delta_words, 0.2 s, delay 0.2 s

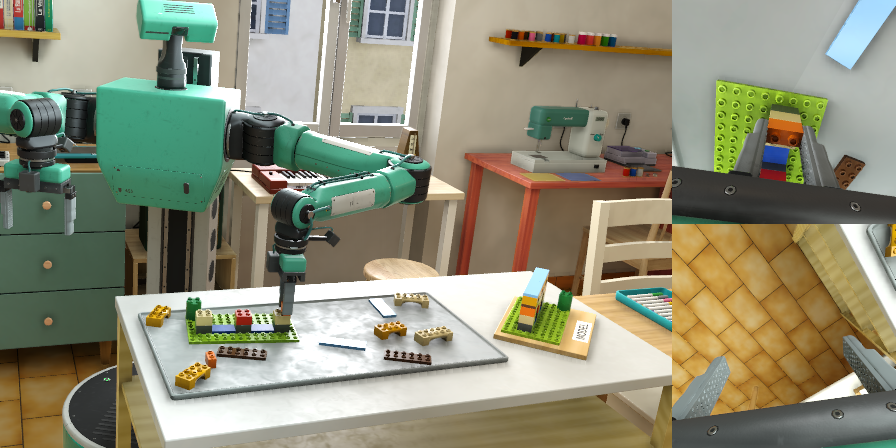R -529 514 1493, 1 100 0, 100 -1 -9, 110. L -43 664 1554, 0 100 -1, 23 -1 -97, 31. Base. Camera 1514, 3 29 96, 100 -9 0

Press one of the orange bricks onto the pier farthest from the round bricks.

R near 1 L down 2 near 1 tipaway 0 open 15 B500500500
